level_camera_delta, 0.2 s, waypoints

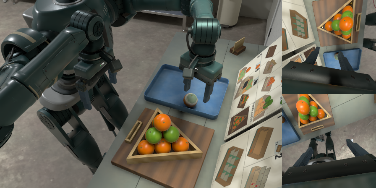R -138 503 543, 0 100 0, -50 0 -86, 110. L 142 548 574, -1 100 0, -70 -1 72, 61. Base. Camera 781, -3 69 72, 100 5 0

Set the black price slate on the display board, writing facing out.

R498499500500500500500 L498499500499500499500 B506506500
